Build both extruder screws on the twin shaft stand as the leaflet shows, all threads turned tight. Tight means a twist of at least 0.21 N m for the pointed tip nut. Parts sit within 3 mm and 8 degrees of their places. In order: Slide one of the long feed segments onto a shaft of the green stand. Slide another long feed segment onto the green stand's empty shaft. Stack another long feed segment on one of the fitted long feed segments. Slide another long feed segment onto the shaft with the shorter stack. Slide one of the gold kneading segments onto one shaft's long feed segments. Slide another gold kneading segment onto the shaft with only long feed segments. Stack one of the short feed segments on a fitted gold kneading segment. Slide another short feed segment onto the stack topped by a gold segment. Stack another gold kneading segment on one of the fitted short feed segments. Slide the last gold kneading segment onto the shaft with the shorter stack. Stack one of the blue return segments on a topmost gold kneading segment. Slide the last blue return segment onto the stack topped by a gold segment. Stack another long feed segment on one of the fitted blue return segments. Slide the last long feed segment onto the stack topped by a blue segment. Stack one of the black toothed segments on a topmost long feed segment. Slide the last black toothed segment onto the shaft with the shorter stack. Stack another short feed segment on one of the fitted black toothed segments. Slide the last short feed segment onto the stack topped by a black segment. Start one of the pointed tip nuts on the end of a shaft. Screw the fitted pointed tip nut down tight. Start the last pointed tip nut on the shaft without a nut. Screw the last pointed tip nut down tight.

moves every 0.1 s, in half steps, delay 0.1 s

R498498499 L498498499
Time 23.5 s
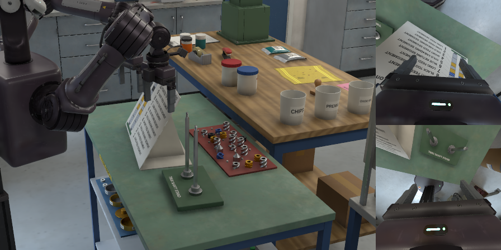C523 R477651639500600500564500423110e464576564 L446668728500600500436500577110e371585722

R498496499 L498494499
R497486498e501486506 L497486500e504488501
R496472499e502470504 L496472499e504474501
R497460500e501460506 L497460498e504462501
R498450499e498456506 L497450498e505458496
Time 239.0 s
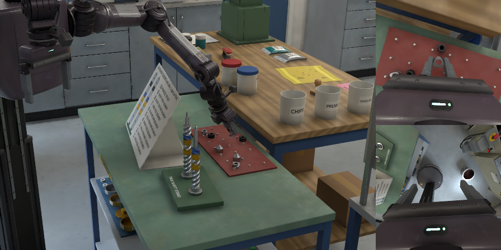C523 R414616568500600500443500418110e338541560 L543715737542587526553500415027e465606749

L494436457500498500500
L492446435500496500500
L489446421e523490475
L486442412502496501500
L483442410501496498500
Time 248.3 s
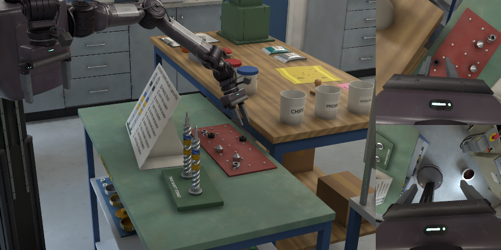C523 R414616568500600500443500418110e337541560 L554709740538587468436499423035e463604752

hold
hold
L497512498
L496528499
L497536500
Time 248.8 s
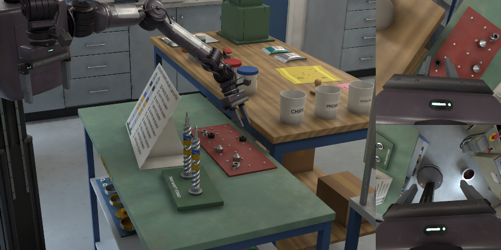C523 R413616568500600500443500418110e337541560 L554712740538587468436500423035e464605751

L498536499
L497536498501500498500
L496536499
L496530499
L496524499
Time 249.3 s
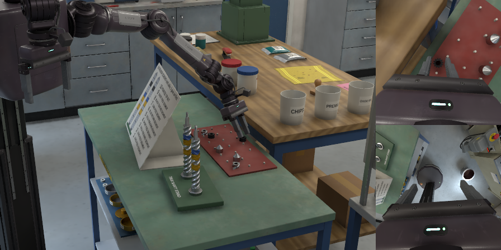C523 R414616568500600500443500418110e337541560 L554723740538587468436500423035e467613746

L497512500
hold
hold
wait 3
L496496499
hold
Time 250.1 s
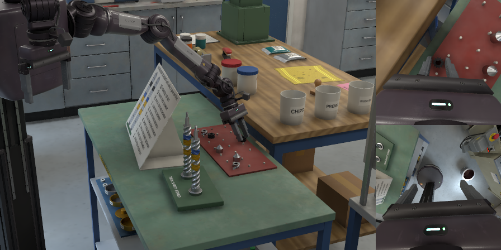C523 R414616568500600500443500418110e337541560 L554726740538587468436500423035e467616744

hold
hold
L497496500500500500485
hold
hold
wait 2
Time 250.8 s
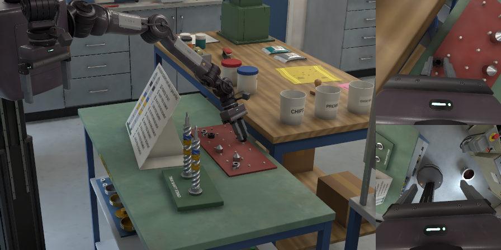C523 R414616568500600500443500418110e337541560 L554725740538587468436500423026e467616744

hold
L497484498
L497462498500500500490
L498440499
L496424495500498500500
L491424481
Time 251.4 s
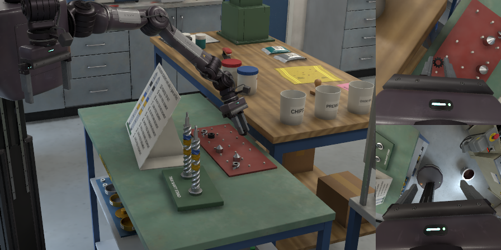C523 R414616568500600500443500418110e337541560 L554717740539587468436500423026e466610748

L485434465500498500500
L484440447500494500500
L481438433500492500500
L477434425500492500500
L474434423500494500500
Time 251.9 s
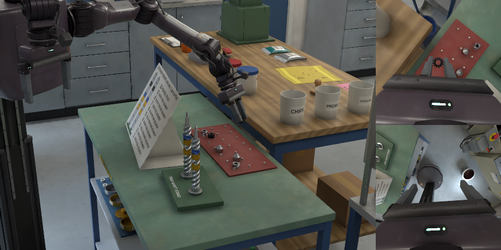C523 R414616568500600500443500418110e338541560 L550699727541587471440501420026e457601758

L472436419499494502500
L469440419499492502500
L468442421500492500500
L464442419500492500500
L462446419500492500500
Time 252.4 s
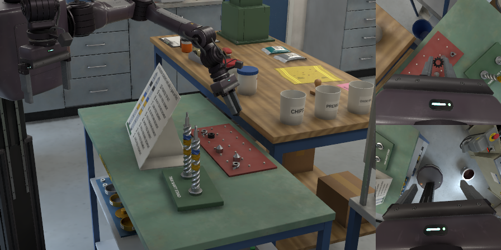C523 R414616568500600500443500418110e338541560 L542682705542587474446501416026e452599762

L457448418500492500500
L453452420500492500500
L448454421500492500500
L445458422500492500500
L442462422500492500500
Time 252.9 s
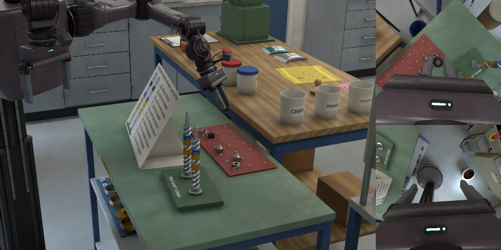C523 R414616568500600500443500418110e338541560 L530669683545586477453501412026e455598760

L435466425499492502500
L430470429499492502500
L430476436500492500500e538484456
L436482445500494500500e540480454
L448486459500496500500e529480462
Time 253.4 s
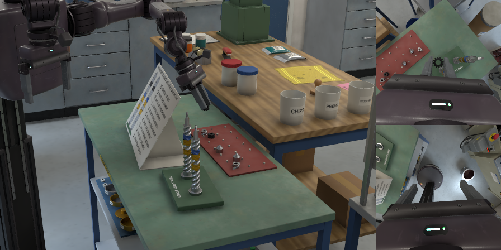C523 R414616568500600500443500418110e338541560 L512662664546586480460500408026e464595751

L461492472500496500500e525488468
L474494484
hold
L496500499
hold
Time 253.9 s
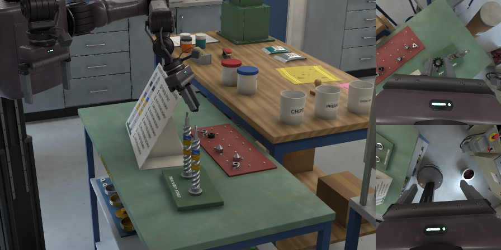C523 R414616568500600500443500418110e338541560 L505660659547586481462500407026e469593745

L497498500
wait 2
L488498504
L478498507
L474498509500502500500
L476500510
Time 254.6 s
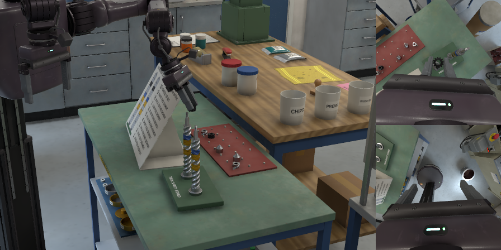C523 R414616568500600500443500418110e338541560 L503660660547586481462500408026e468593746

L481504509
L487506505
L492508501
L497510500
L498514499
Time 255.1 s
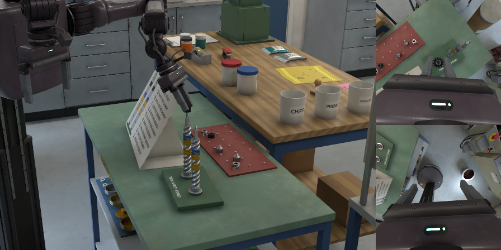C523 R414616568500600500443500418110e338541560 L499662661546587481461500408026e467594747

L497518500
L496522502
L497522500
L497524500
L497524500
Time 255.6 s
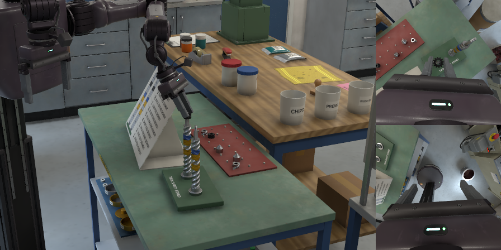C523 R414616568500600500443500418110e338541560 L499668661546587481461500408026e467595747

L497524500
L497522500
L497514500
L497508500
hold
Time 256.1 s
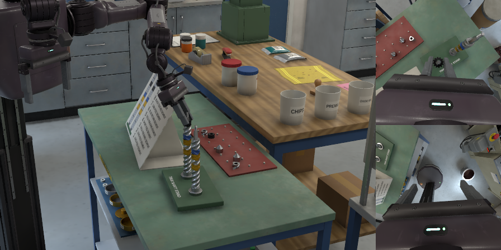C523 R414616568500600500443500418110e338541560 L499674661546587481461500408026e467597747

hold
hold
L498502499500500500510
L498502499500500500508
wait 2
L497494500
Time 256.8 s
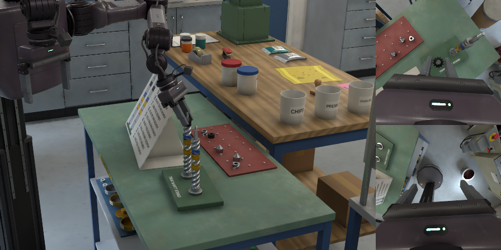C523 R413616568500600500443500418110e338541560 L499675661546587481461500408036e468597747

L496472502
L497446500
L500426500
L507420500500496500500
L529440504500488500500e509476484
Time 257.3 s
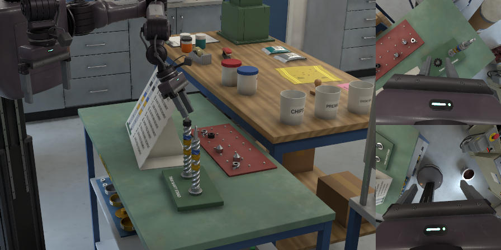C523 R413616568500600500443500418110e338541560 L500664661546586480461500408034e467595748

L551468507499480502500
L571490514499472502500
L581504521498466503500
L581514528498464503500
L574518530498464503500
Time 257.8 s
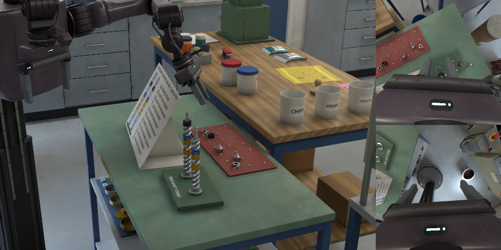C523 R414616568500600500443500418110e338541560 L515657664548587489482498402034e470591743

L565522536498462503500
L557524538495462504500
L549528542495464504500
L542532544497464505500
L535534547495464507500
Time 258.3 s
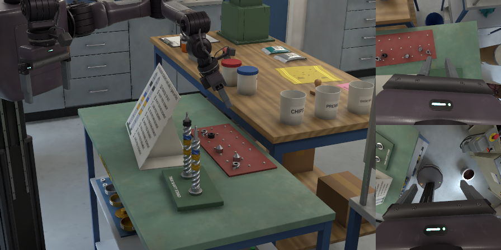C523 R414616568500600500443500418110e337542560 L534664674545589503517495402034e473593738

L530534548495464507500
L523536551495464507500
L517536552495464507500
L514538554494464508500e504506491
L508538555496466509500e505504489
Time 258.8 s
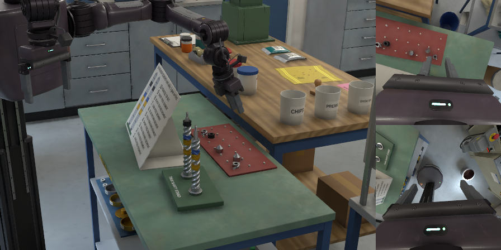C523 R414616568500600500443500418110e337542560 L542674687536593513550493414034e474595736

L504538557499464504500
L501538557500464500500
L498538558501464498500
L493536559504464498500
L487536560504462498500
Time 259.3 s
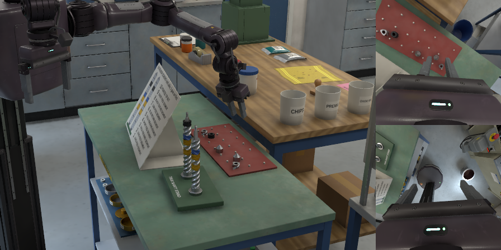C523 R414616568500600500443500418110e337541560 L544686703526594522576494436034e475598736

L484536560503462500500
L483534559504464501500
L480534557504464501500
L477532557506464502500
L472530556507464500500
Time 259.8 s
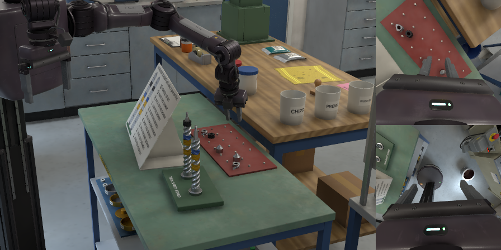C523 R414616568500600500443500418110e337541560 L541696719516593533594496466034e474602736

L471528555507464500500
L468526556506464502500
L466522552506464502500
L463520549508464503500
L461518548508464503500
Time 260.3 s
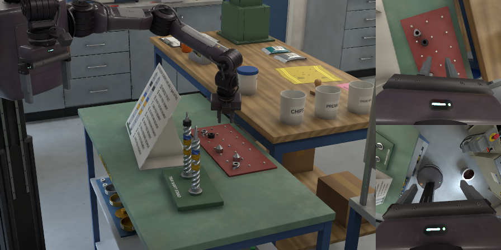C523 R414616568500600500443500418110e337541560 L533704735501591542600498501034e474606735

L459516547508464503500
L461512541508468503500
L465508536506472502500
L472504526504480501500
L480500518503486502500
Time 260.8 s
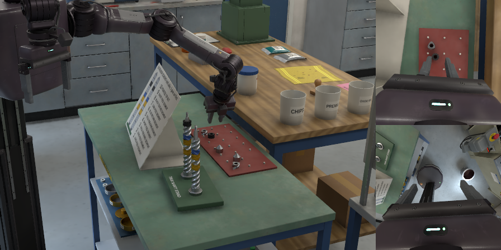C523 R414616568500600500443500418110e337541560 L524709747485588546595500532034e474610734

L490498507
hold
hold
hold
L496512499
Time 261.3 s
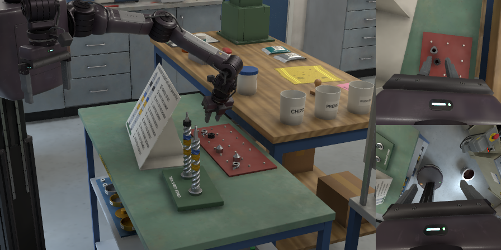C523 R414616568500600500443500418110e337541560 L522710750481587546593500538034e474611733

L494528501
L494536501
L496538499e509522470
L496538499
L496536499
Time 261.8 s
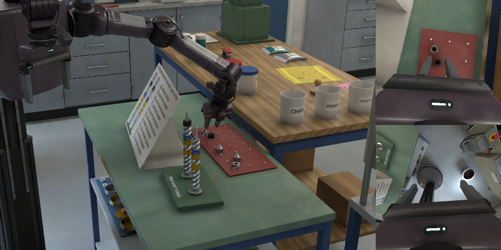C523 R414616568500600500443500418110e337541560 L521717750481587546593500538034e475615729

L494532501
L496524499
L496512499
hold
hold
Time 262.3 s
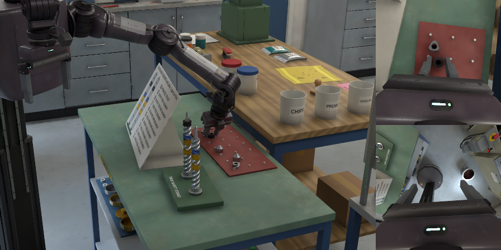C523 R414616568500600500443500418110e337541560 L521726750481587546593500538034e475621724

L497496500
hold
L496498499501500498485
hold
hold
L497496500
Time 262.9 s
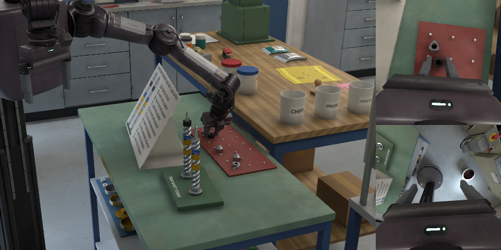C523 R414616568500600500443500418110e337541560 L521726750482587546593500537034e475621724

hold
hold
L496492499
L496472499
L498450499500500500490
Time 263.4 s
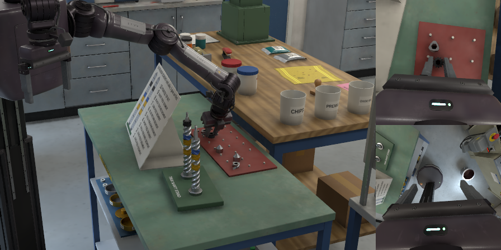C523 R414616568500600500443500418110e337541560 L521725750482587547593500537026e475621725

L502432494499502502500
L508428489499506502500
L523444475497514500500
L537466458496522499500
L546476442496530499500
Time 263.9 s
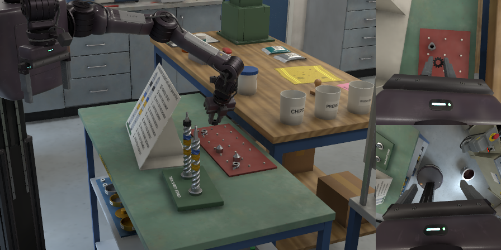C523 R413616568500600500443500418110e337541560 L525709746485588546595501530026e475611731

L548478431494534498500
L546476425492536497500
L540474423492534497500
L535474419495534497500e514486466
L530474416495536497500e512482469
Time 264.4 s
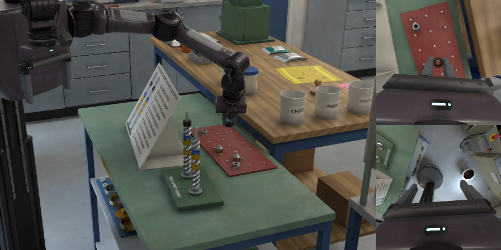C523 R414616568500600500443500418110e337541560 L538703726501590543600500498026e478608725

L525474410495536497500
L517474409495534497500
L513470409496536495500
L507468407496536495500
L501468405498536496500
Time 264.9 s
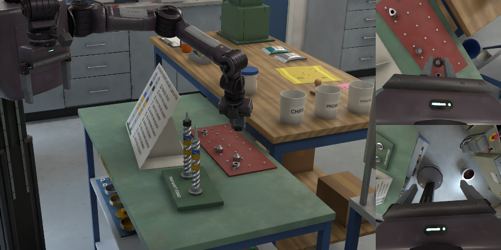C523 R414616568500600500443500418110e337541560 L545696701518592536593496464026e480603720

L496466404499536494500
L489464404499534494500
L482464404501534496500
L475460407502536497500e508470461
L471458409503536495500e506462460
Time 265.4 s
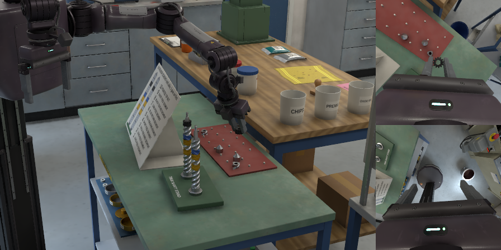C523 R414616568500600500443500418110e337541560 L542687675532591527576492435026e482600714

L465456414503534495500e504454456
L457456416504534498500e500454458
L451452421507536497500e497456459
L444448426507536497500e496458460
L439448435507534497500e491450464
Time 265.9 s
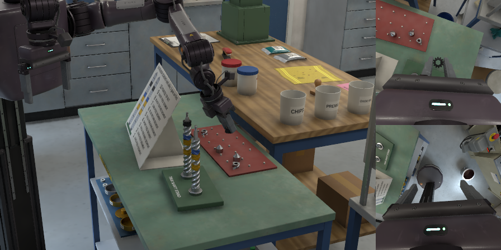C523 R414616568500600500443500418110e337541560 L532675651543588518549494413026e482587705

L434446441507534497500e487442464
L436450452507530500500e484444467
L442456464507526500500e486456475
L456466476504520501500e487466484
L468478487503512500500e488470486
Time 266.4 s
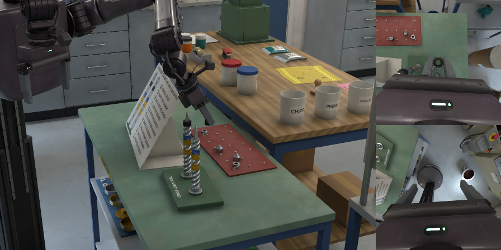C523 R413616568500600500443500418110e337541560 L515662638549587511523499403026e478573697

L483488496500506500500e492482487
L496496499500502500500e497496493
L499498502
hold
hold
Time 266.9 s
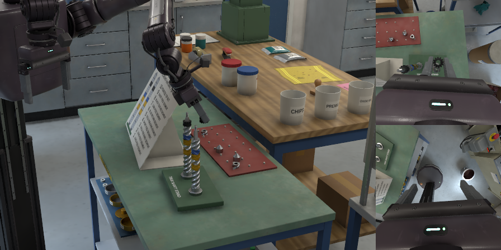C523 R414616568500600500443500418110e337541560 L513660636549586509519500402026e477568696

hold
L498500503
L499500504
hold
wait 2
L488498499
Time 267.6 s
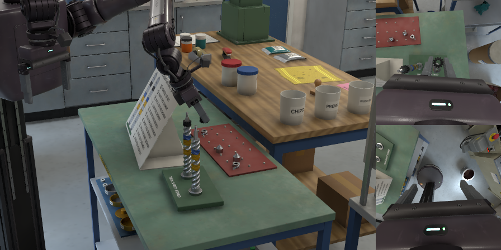C523 R413616568500600500443500418110e337541560 L513660637549586509519500402026e477568696

L478498497
L473500496500502500500
L473500496
L480502498
L487506501
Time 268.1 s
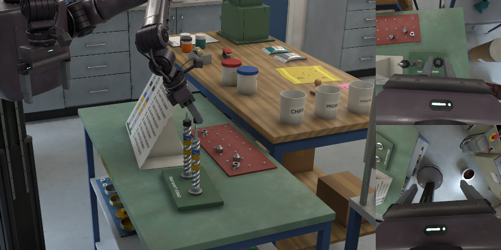C523 R413616568500600500443500418110e337541560 L507661635550586509518500402026e476568695

L494510501
L497512500
L499514502
L498518503
L496520502
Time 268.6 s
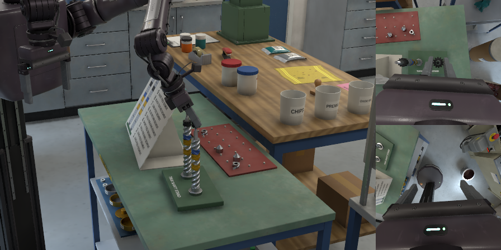C523 R413616568500600500443500418110e337541560 L507664635549587509518500402026e477570694

L499522502
L499524502
L498526503
L499524502
L499522502
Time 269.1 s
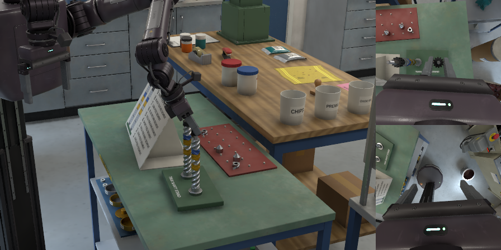C523 R413616568500600500443500418110e337541560 L506671635549587509518500402026e478573692

L499516502
L499510502
hold
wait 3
L499500502500500500510
L499500502500500500508
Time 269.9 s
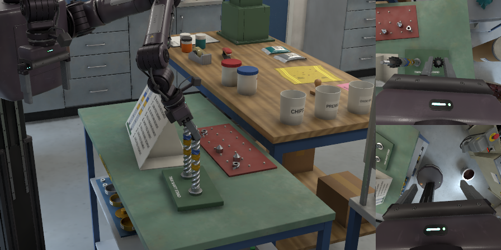C523 R413616568500600500443500418110e337541560 L506674635549587509518500402026e479575691

hold
hold
hold
hold
L498486503
L496462502e493478503
